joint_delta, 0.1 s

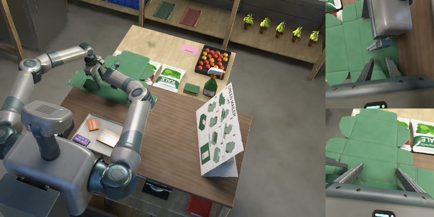R joints 88 -5 -117 55 72 -55 75, 816 68 19, 51 -1 -86, -3 -100 0, 125. L joints 85 25 -99 54 104 -69 -66, 785 189 39, 6 -25 -97, -100 4 -7, 45. Torso joints 718. Base. Camera -430 -503 1529, 61 15 -78, 32 -95 7

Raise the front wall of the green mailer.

R478496503471521509458501 L488500499499488528496499 T498
